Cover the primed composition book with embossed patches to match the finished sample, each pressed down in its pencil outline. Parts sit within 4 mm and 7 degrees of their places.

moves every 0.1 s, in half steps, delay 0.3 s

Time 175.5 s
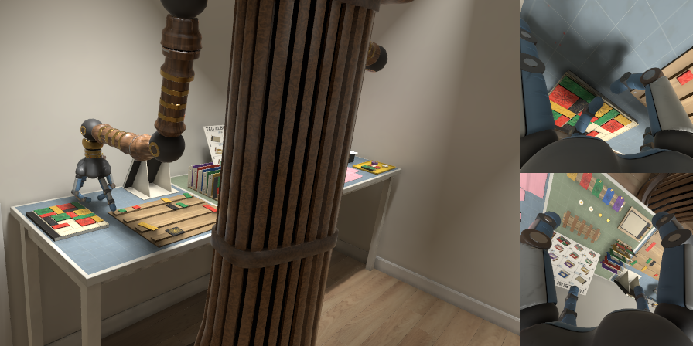C517 R518556707500600500417500444195t500390679i609500679m500609679r391500679e617496675 L357658615501600498567500574027t500523663i643500660m500477663r354500658e435579552

L625496526501498498500i501500499
L626496524
L627498522502498497500i503500497
L626500524
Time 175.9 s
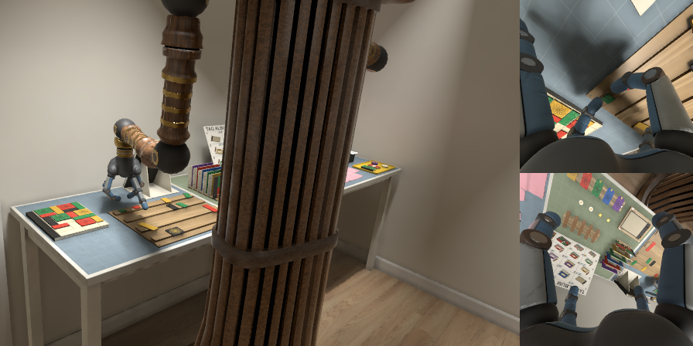C517 R518556707500600500417500444195t500390679i609500679m500609679r391500679e617496675 L384656621500600499566501575029t500524663i644500660m500476663r354500658e442583535

L621504524501498498500
L612508523
L587512515
L556512508501500498500
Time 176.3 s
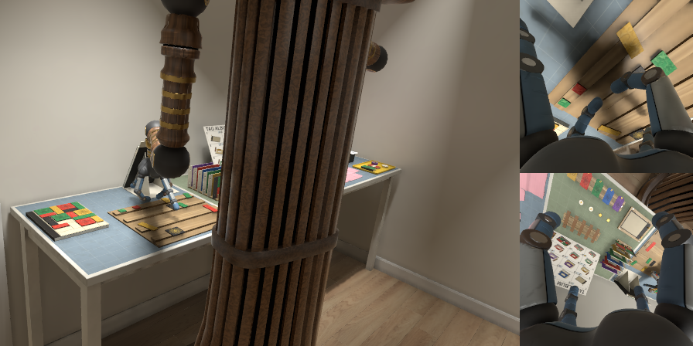C517 R518556707500600500417500444195t500390679i609500679m500609679r391500679e616496675 L412656626500600500565500576029t500524663i644500660m500476663r354500658e443583527

L526508504
hold
L499500497
hold
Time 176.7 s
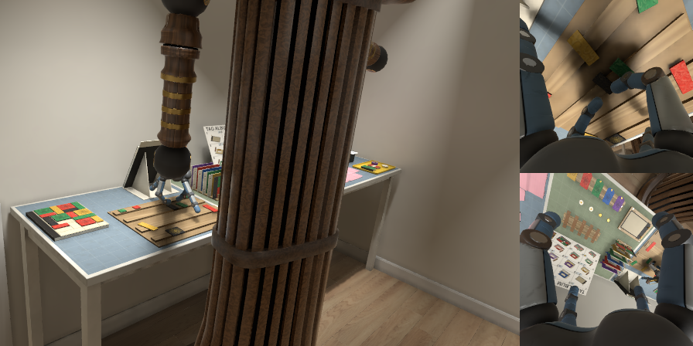C517 R518557707500600500417500444195t500390679i609500679m500609679r391500679e616496675 L428658630499600500564500577029t500524663i644500660m500476663r354500658e444583526

L499502497
L499514497
L501524498
L501522498
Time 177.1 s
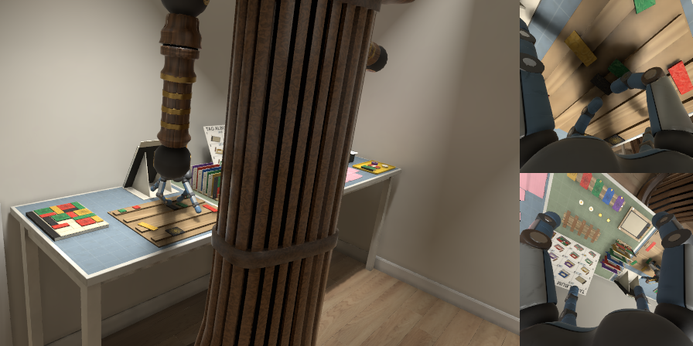C517 R518556707500600500417500444195t500390679i609500679m500609679r391500679e616496675 L428659630500600500564500577029t500524663i644500660m500476663r354500658e444583526

L499516497
hold
hold
Lt500498500i502500498m500503500
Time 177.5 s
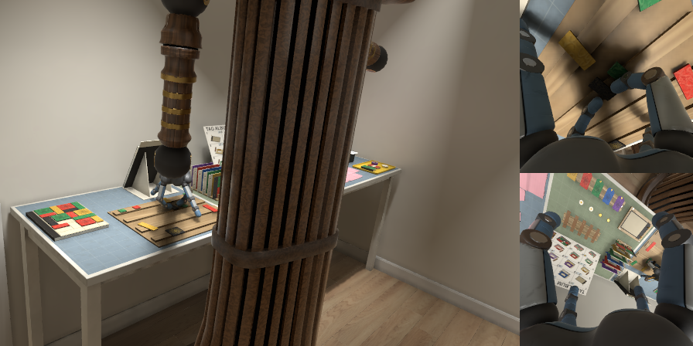C517 R518556707500600500417500444195t500390679i609500679m500609679r391500679e616496675 L429663630500600500564500577029t500524663i644500660m500476663r354500658e444583527

Lt500492500m500509500
Lt500499500m500502499
Lt500499500i501500499m500502499r502500501
Lt500498500i504500497m500503500r500500499
Lt500495500r499500499
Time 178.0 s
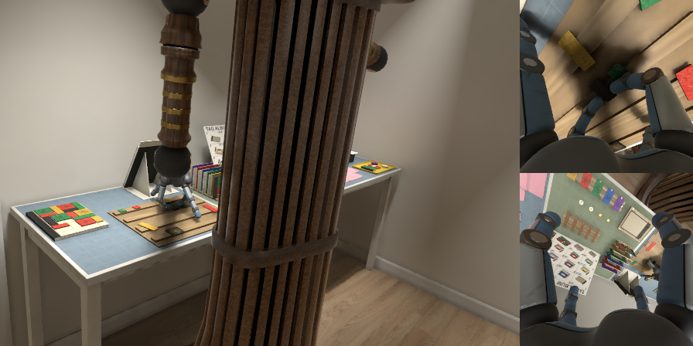C517 R518556707500600500417500444195t500390679i609500679m500609679r391500679e616496675 L429664630500600500564500577023t500521663i643500661m500479663r354500658e444583527

Lt500495500m500505500
Lt500499499i501500499m500502498r500500501
Li498500502r504500503
Li496500504r504500504
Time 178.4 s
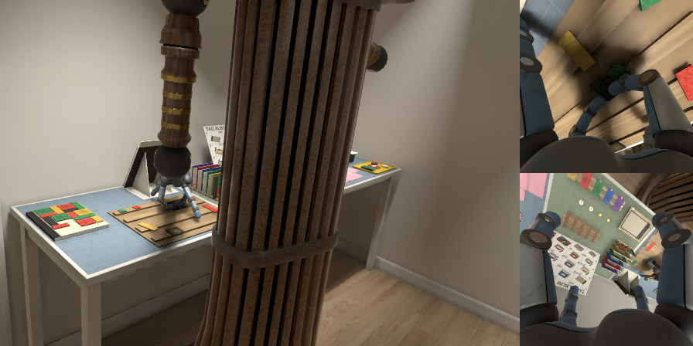C517 R518556707500600500417500444195t500390679i609500679m500609679r391500679e616496675 L429664630500600500564500577018t500519663i644500659m500482664r355500658e444583527

hold
Li498500501
hold
L498498496
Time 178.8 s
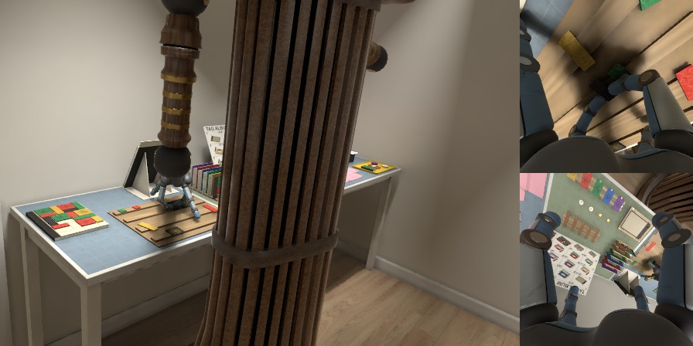C517 R518556707500600500417500444195t500390679i609500679m500609679r391500679e616496675 L429664630500600500564500577018t500519663i644500659m500482663r359500662e444583527

L490488489
L477478479
L453474458
L431478440e482500456
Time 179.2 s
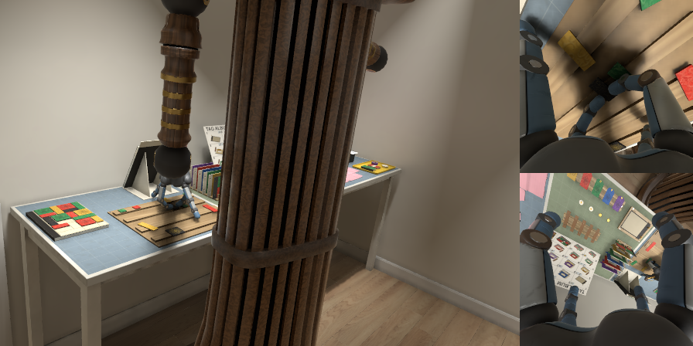C517 R518556707500600500417500444195t500390679i609500679m500609679r391500679e616496675 L428664630500600500564500577018t500519663i638500665m500482663r359500662e444583527

L417484429502500501500
L412488426502502501500
L408492424
L410494425499502502500
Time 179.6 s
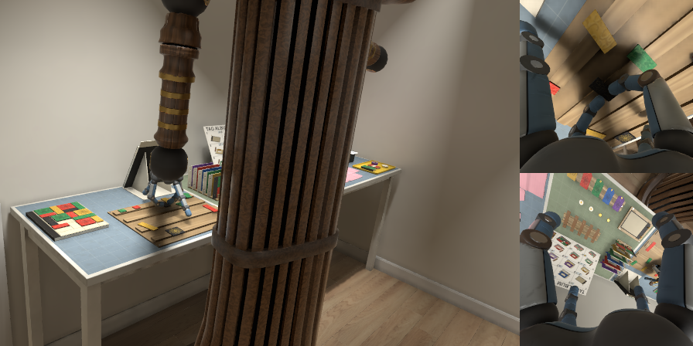C517 R518557707500600500417500444195t500390679i609500679m500609679r391500679e616496675 L419659622500600501564500577018t500519663i637500665m500482663r359500662e442583519

L412496426
L410498425501502503500e490494466
L410500425e488494469
L411500423e495496478
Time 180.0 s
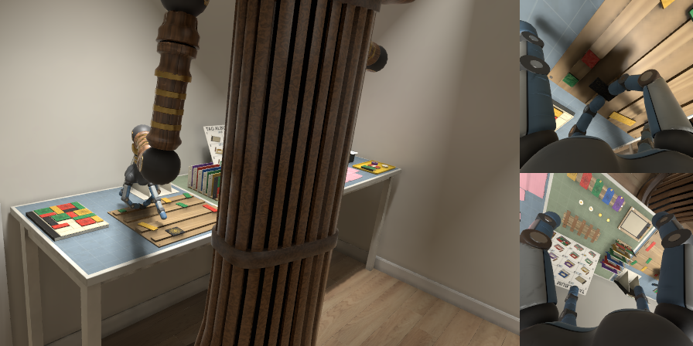C517 R518556707500600500417500444195t500390679i609500679m500609679r391500679e616496675 L399657606499600502565499576018t500519663i637500665m500482663r359500662e440582508

L410502425502502501500e498496487
L410504425e497498493
L415508428e497500501
L422510432501500503500
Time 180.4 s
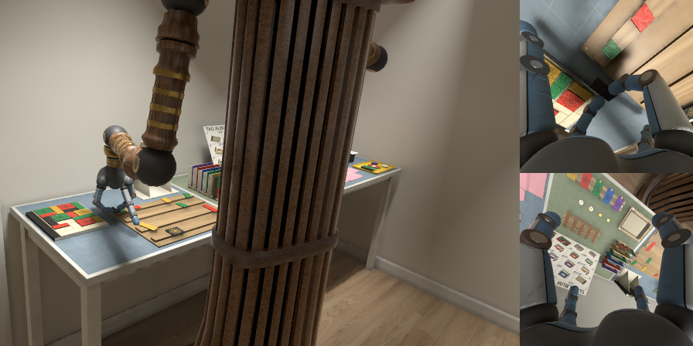C517 R518556707500600500417500444195t500390679i609500679m500609679r391500679e617496675 L379657589499600502566499575018t500519663i637500665m500482663r359500662e438581501

L441510451
L463510468
L483506483
hold
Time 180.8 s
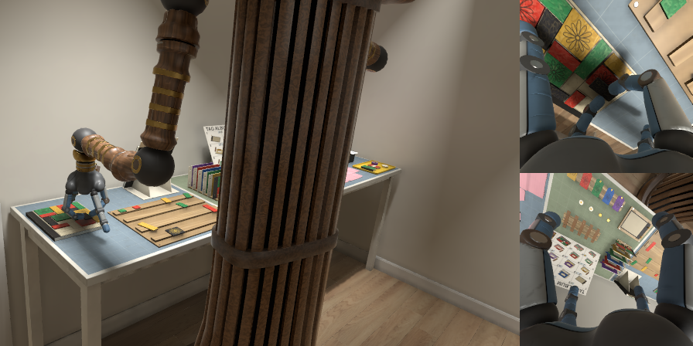C517 R518556707500600500417500444195t500390679i609500679m500609679r391500679e617496675 L360658574499600503567499574018t500519663i637500665m500482663r359500662e437581501

hold
L501500498499500502500
hold
hold
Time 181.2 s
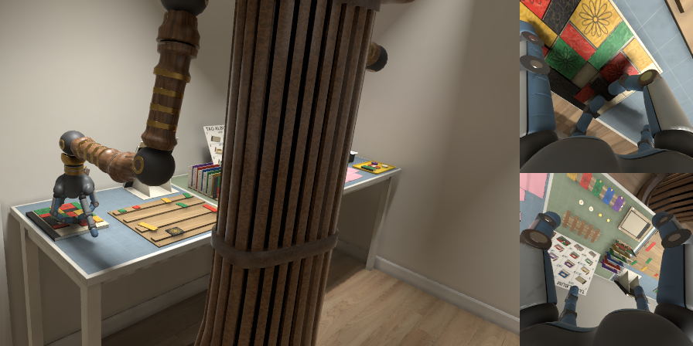C517 R518556707500600500417500444195t500390679i609500679m500609679r391500679e617496675 L355660570498600503567499574018t500519663i637500665m500482663r359500662e437581502

L498508499
L498516499
L499516497
L499510497i504500497m500501500r499500499
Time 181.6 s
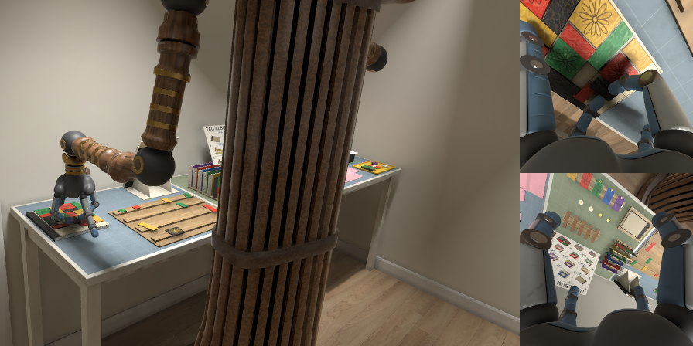C517 R518556707500600500417500444195t500390679i609500679m500609679r391500679e617496675 L355660570497600503567500574018t500519663i637500665m500482663r359500662e437581502

L501504498t500499500i502500499r499500500
Lt500501500i501500500m500499500
Lt500502500i499500501
L499500497t500503500m500497500r499500500
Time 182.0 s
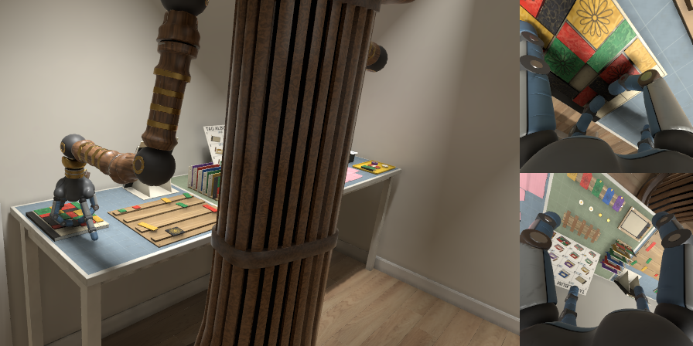C517 R518556707500600500417500444195t500390679i609500679m500609679r391500679e617496675 L355663570497600503567500574018t500519663i637500665m500482663r359500662e437581503

Lt500503500i503500498m500496500r498500498
Li506500495m500497500r497500498
Li506500494r498500498
Lr495500496
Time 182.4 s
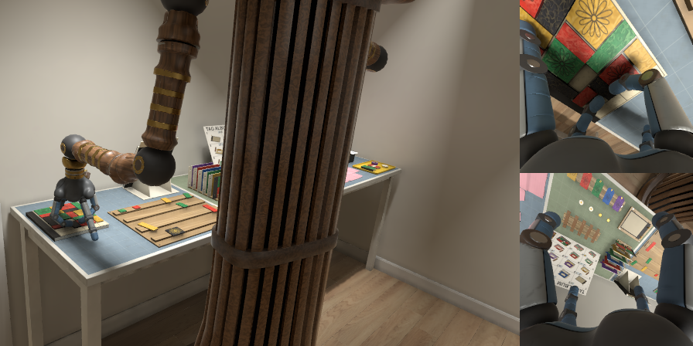C517 R518556707500600500417500444195t500390679i609500679m500609679r391500679e617496675 L355663570497600503567500574021t500521663i638500665m500481663r358500661e437581503

Li505500496r495500496
Li503500497
Li503500497
Li505500496
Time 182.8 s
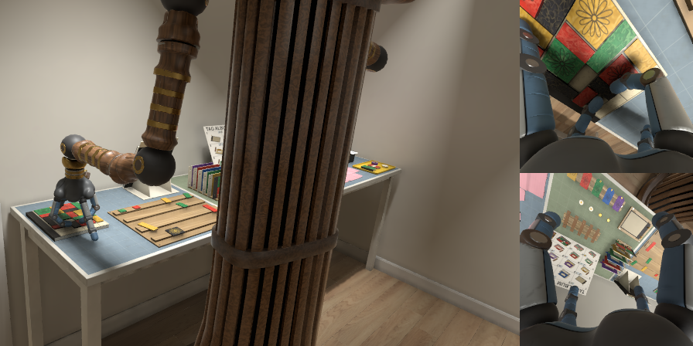C517 R518556707500600500417500444195t500390679i609500679m500609679r391500679e617496675 L355663570497600503567500574025t500523663i640500663m500478663r358500661e437581503

Lt500497500m500503500
L499494497t500494500m500505500
L498492499m500505500
L496494502t500494499m500506499
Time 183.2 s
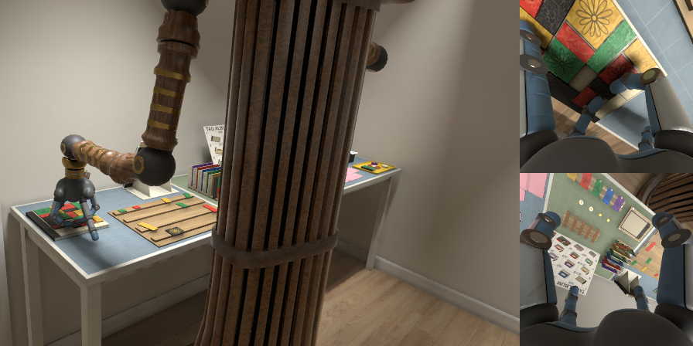C517 R518556707500600500417500444195t500390679i609500679m500609679r391500679e617496675 L355663570497600503567500574025t500523663i639500663m500478663r356500659e437581503

L493500508t500494499m500506499
L494506506m500505500
L497510501t500499500i501500499m500501500r499500499
L499510495t500499500i502500498m500502500r498500498
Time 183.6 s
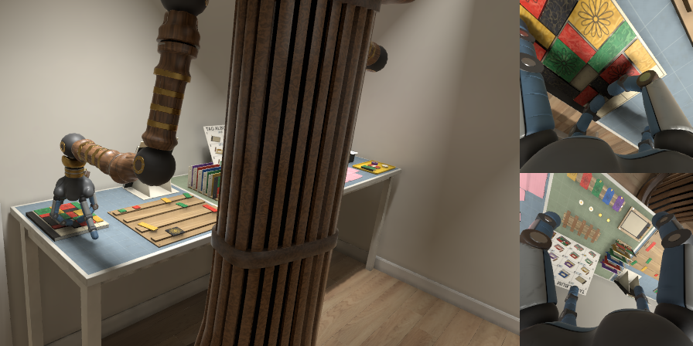C517 R518556707500600500417500444195t500390679i609500679m500609679r391500679e617496675 L354662570497600503567500574014t500516663i644500660m500483663r356500659e437581504

L500508496i501500499m500501499r499500499
Li501500499r499500499
L499506497
Li501500499r499500499
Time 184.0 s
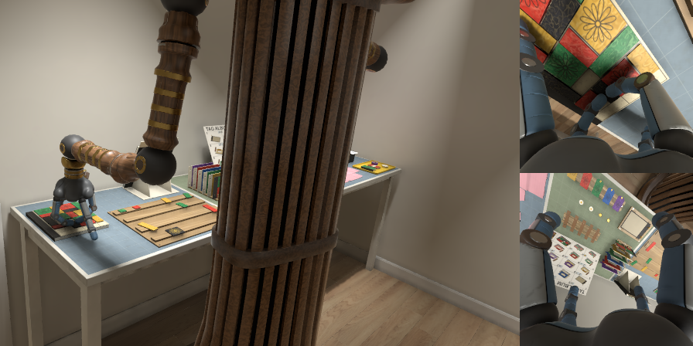C517 R518557707500600500417500444195t500390679i609500679m500609679r391500679e617496675 L353664571497600503567500574006t500512662i643500660m500487662r356500660e437582506

Lr499500499
hold
hold
L512492507t500502501i503500497m500498501r497500497
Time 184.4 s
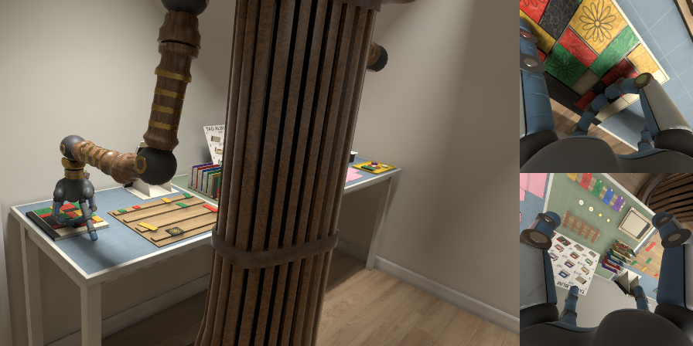C517 R518557707500600500417500444195t500390679i609500679m500609679r391500679e617496675 L354664571497600503567500574003t500511661i641500662m500489661r358500661e437582506

L529478522t500507502i504500496m500494502r496500496e497498486
L556472543500498500500t500511501i505500496m500489501r495500496e498496485
L579474563t500511501i503500497m500489501r497500497e501498491
L593480574499498497500t500507500i505500496r497500497e502502504
L598486578499496497500r495500496e504504516
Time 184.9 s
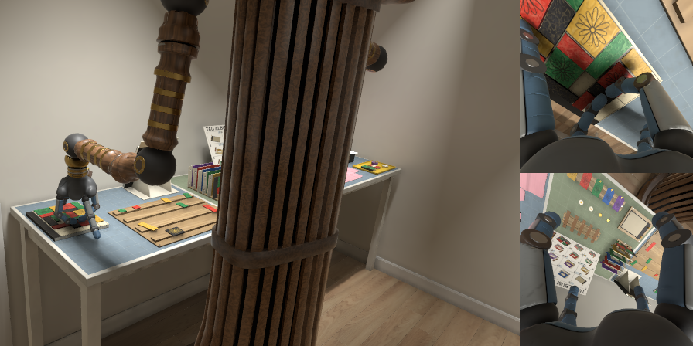C517 R518557707500600500417500444195t500390679i609500679m500609679r391500679e616496675 L357662574497600503567500574007t500513662i641500662m500487662r359500662e437582504

L596488581499494497500r497500497e505504526
L596490581499494497500e505506534
L597494579499494497500r495500496e507506539
L597496579499494497500r495500496
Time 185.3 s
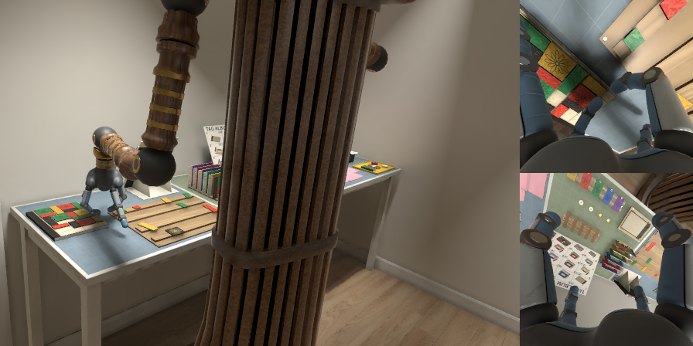C517 R518556707500600500417500444195t500390679i609500679m500609679r391500679e617496675 L376658589497600502565500576028t500524663i645500658m500476663r360500663e438581503

L598496578499494497500r492500493
L599496580501496498500r496500496
L597498579501496498500
L595502578499496497500
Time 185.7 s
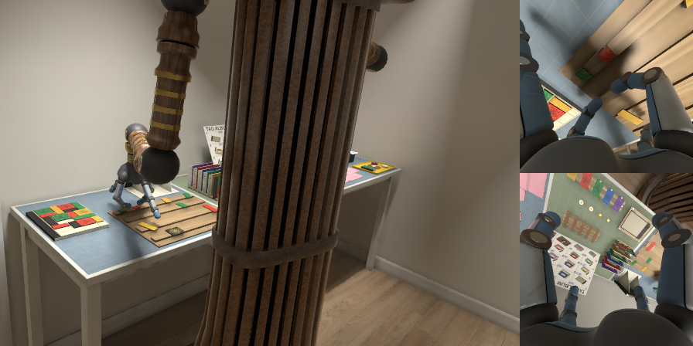C517 R518556707500600500417500444195t500390679i609500679m500609679r391500679e616496675 L397656608498600501561501579029t500524663i646500658m500476663r358500661e439583511

L594504577
L588506571501498498500
L567508552
L543510533
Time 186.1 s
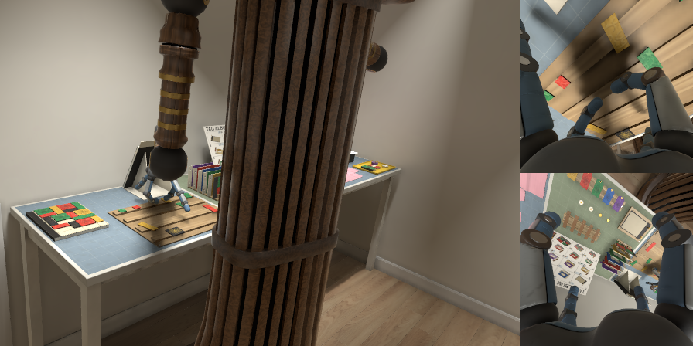C517 R518556707500600500417500444195t500390679i609500679m500609679r391500679e616496675 L419656626499600500558501581029t500524663i646500658m500476663r354500658e443583524

L520506514
hold
L499498497
hold
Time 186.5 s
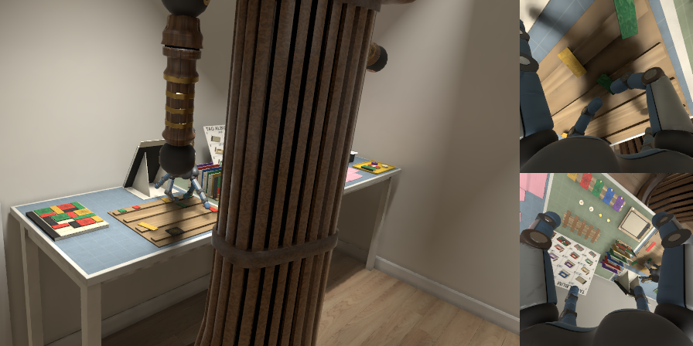C517 R518557707500600500417500444195t500390679i609500679m500609679r391500679e616496675 L435658638499600500557501582029t500524663i646500658m500476663r354500657e447583535

L499502497
L501514498
L501526498
L498524499
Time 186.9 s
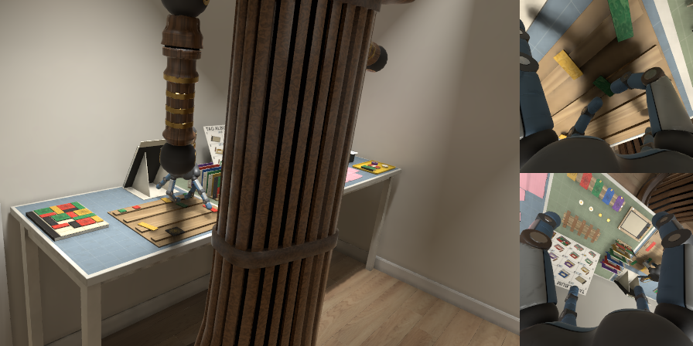C517 R518556707500600500417500444195t500390679i609500679m500609679r391500679e616496675 L435659639500600500557500582029t500524663i646500658m500476663r354500657e447583535

L499514497
L499506497
hold
hold
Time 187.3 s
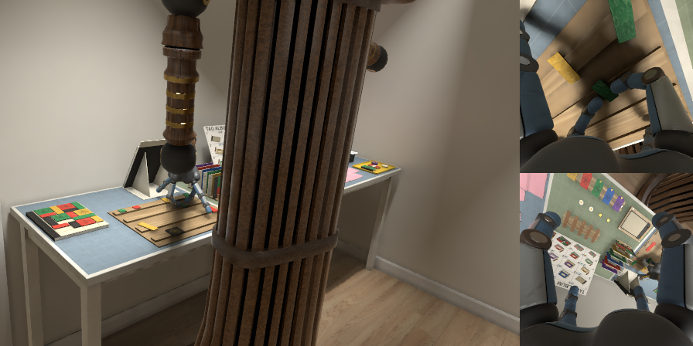C517 R518557707500600500417500444195t500390679i609500679m500609679r391500679e616496675 L435663639500600500557500582029t500524663i646500658m500476663r354500657e447583535

Lt500497500m500503500
Lt500492500m500509500
Lt500499500i499500501m500502499r501500501
Lt500499499i497500502m500502498r503500503
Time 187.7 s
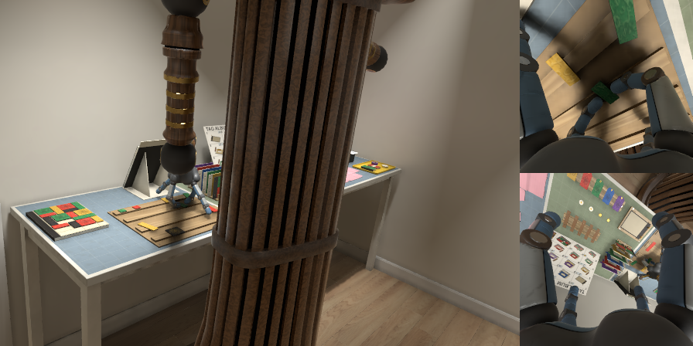C517 R518556707500600500417500444195t500390679i609500679m500609679r391500679e616496675 L435664639500600500557500582029t500524663i646500658m500476663r354500657e447583535

Lt500499500i499500500m500502499r500500501
Lt500497500i498500501r502500502
Lt500498500i498500502r502500502
Li498500502m500502499
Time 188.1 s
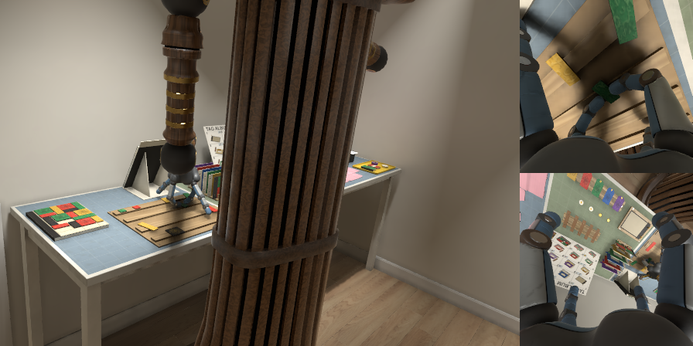C517 R518556707500600500417500444195t500390679i609500679m500609679r391500679e616496675 L435664639500600500557500582021t500520662i644500659m500480662r355500659e447583535

Li497500503
Li497500502
hold
hold
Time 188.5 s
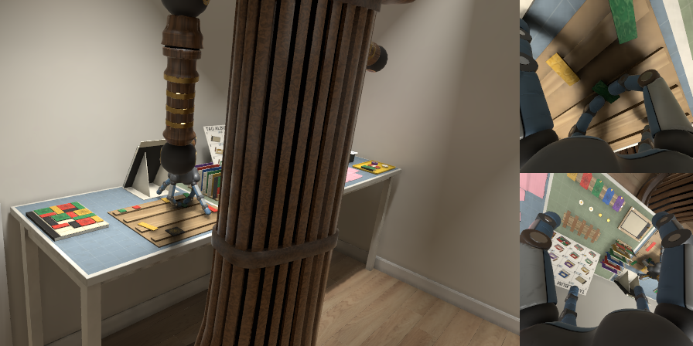C517 R518556707500600500417500444195t500390679i609500679m500609679r391500679e616496675 L435664639500600500557500582018t500519663i641500661m500481663r357500661e447583535

L491486488
L480476472500502500500
L459474448500512500500
L440478425500524500500
L430484414501542498500
L425490411498556499500e473498432
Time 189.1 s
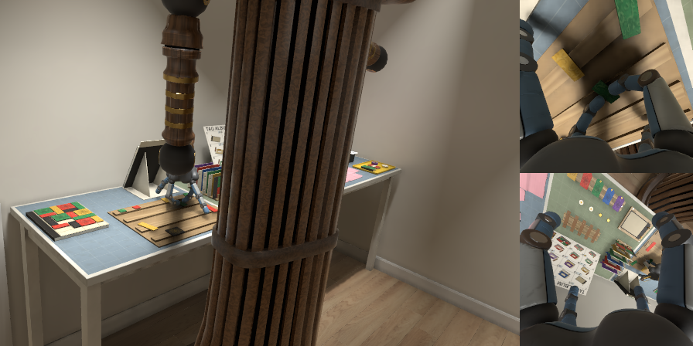C517 R518557707500600500417500444195t500390679i609500679m500609679r391500679e616496675 L433661637500600501558500582018t500519663i639500663m500481663r357500661e446583532

L430494418497564501500e471496440
L437494427500568500500
L441496432500568500500
L443498435499568502500
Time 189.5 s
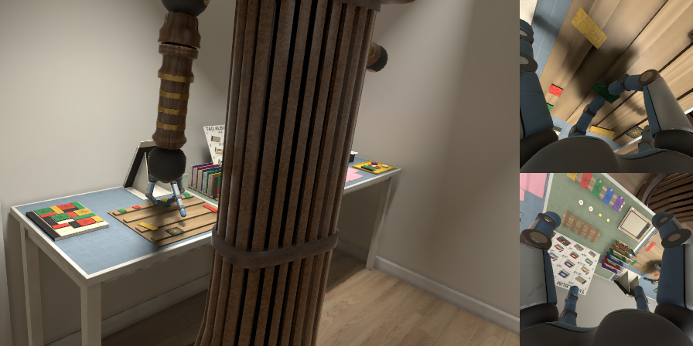C517 R518556706500600500417500444195t500390679i609500679m500609679r391500679e616496675 L419657619500600501580500561018t500519663i639500663m500481663r357500661e441583516

L445500437499568502500
L442500433500566500500e466486452
L438500432500566500500e458482449
L433502429500566500500e456478448
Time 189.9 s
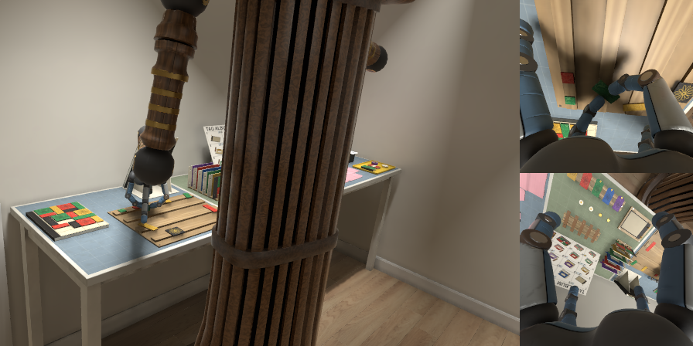C517 R518556707500600500417500444195t500390679i609500679m500609679r391500679e617496675 L406657604500600501599500512018t500519663i639500663m500481663r357500661e436581504

L427504423500562500500e454474444
L419504421500556500500e452470443
L415506423500540500500e458472454
L419510433500522500500e468478467
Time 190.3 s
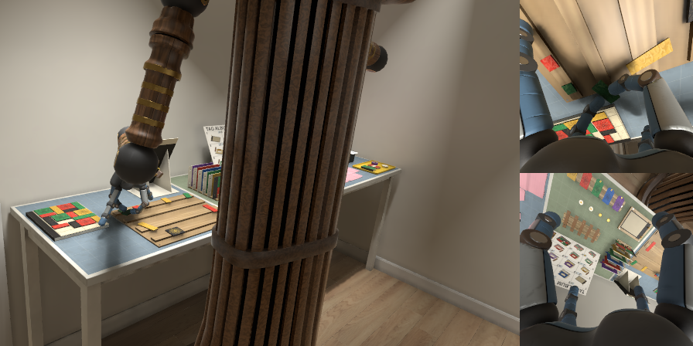C517 R518556707500600500417500444195t500390679i609500679m500609679r391500679e617496675 L392657590500600500592500461018t500519663i639500663m500481663r357500661e427577491

L436510459
L455510482
L478506494
L495500497
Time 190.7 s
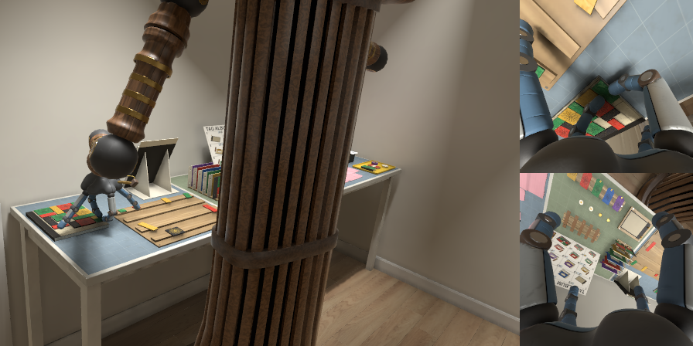C517 R518556707500600500417500444195t500390679i609500679m500609679r391500679e617496675 L374659574501600500575500434018t500519663i639500663m500481663r357500661e418571480

hold
L501498498501502503500
hold
L499500497500500500500
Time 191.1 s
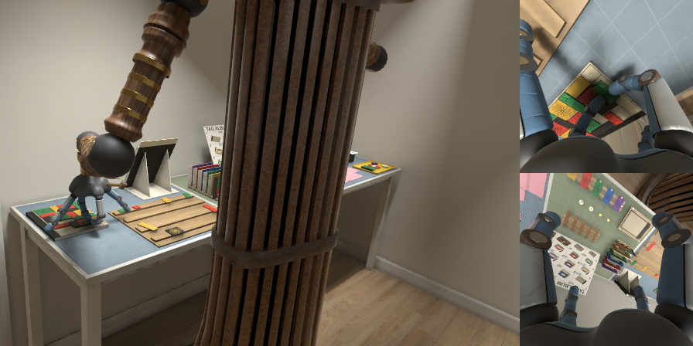C517 R518557707500600500417500444195t500390679i609500679m500609679r391500679e616496675 L368660572501600500575500434018t500519663i639500663m500481663r357500661e417571481

L499502497
L499510497
L499516497500502500500
L501514498
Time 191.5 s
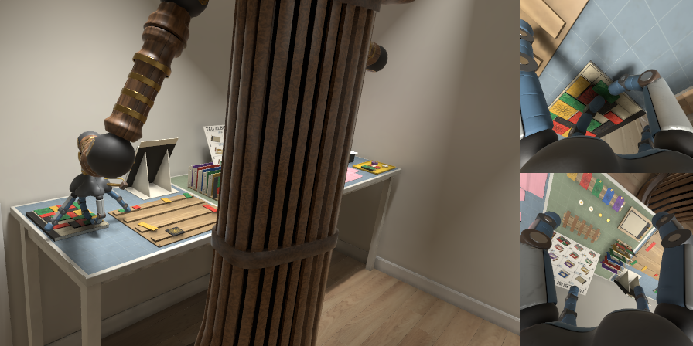C517 R518556707500600500417500444195t500390679i609500679m500609679r391500679e617496675 L368660572500600500574500433018t500519663i639500663m500481663r357500661e417571481

L501510498i500500501
Li500500501m500501500
L499500497t500501500i499500500m500499500
Lt500502500i502500498m500498500
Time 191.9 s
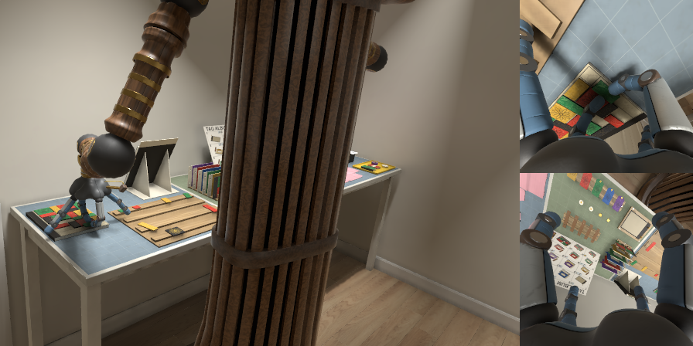C517 R518556707500600500417500444195t500390679i609500679m500609679r391500679e617496675 L368663571500600500574500433018t500519663i639500663m500481663r357500661e417571482

Lt500503500i502500498m500497500
Lt500503500i503500497m500497500r499500499
Li503500497r498500498
Li504500497r497500497
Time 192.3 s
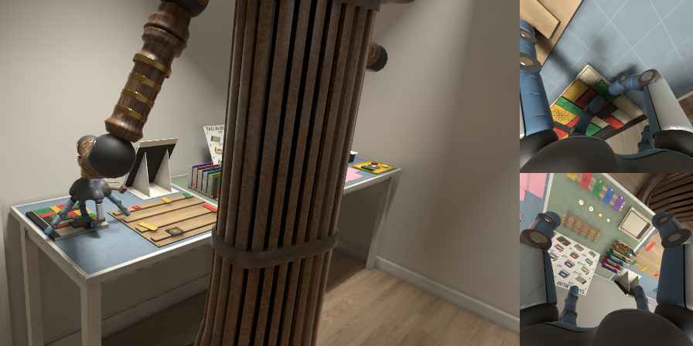C517 R518556707500600500417500444195t500390679i609500679m500609679r391500679e617496675 L368663571500600500574500433019t500520663i639500663m500481663r357500661e417571482

Li504500497
Lr495500496
hold
hold
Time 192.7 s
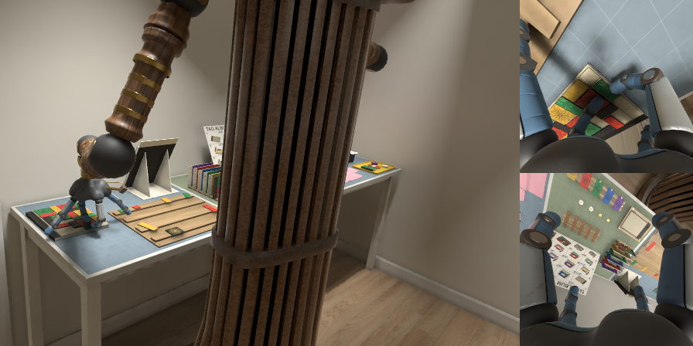C517 R518556707500600500417500444195t500390679i609500679m500609679r391500679e617496675 L368663571500600500574500433025t500522663i645500658m500478663r358500661e417571482

L501496498t500495500m500505500r499500499
L501492498
Lt500495500m500505500
Lt500495500m500505500
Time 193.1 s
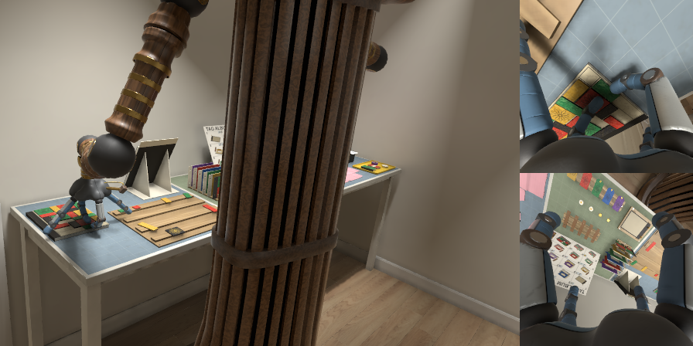C517 R518556707500600500417500444195t500390679i609500679m500609679r391500679e617496675 L368663571500600500574500433025t500522663i645500658m500478663r354500657e417571482

L499506497t500495500m500505500
L499510497t500499499m500501499
L501510498t500499499i498500501m500502499r502500502
L501510498t500498500i501500500m500502500r501500500
